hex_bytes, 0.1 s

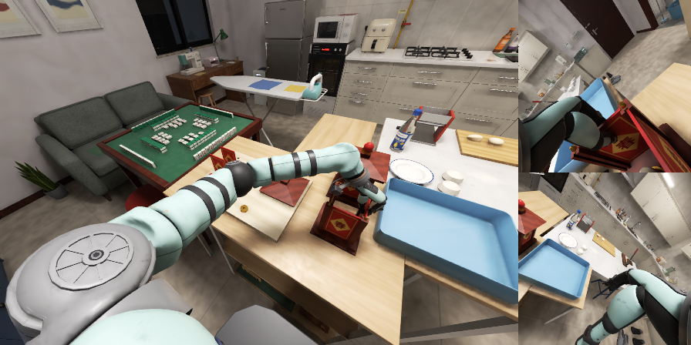R 448 182 16, 0 100 0, 83 1 56, 81, tips 13 -10 103, 18 89 104, 3 90 105. L 299 467 301, 7 100 -4, -89 8 44, 1, tips 13 -31 105, 18 -43 106, 4 -46 106. Base. Head 33 38. Camera 610, -4 69 73, 100 6 0

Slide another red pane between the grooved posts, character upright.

8008008008008008000008008008008008008008008008007FF808809800800800FFF800800800800800800800800800800800800800800
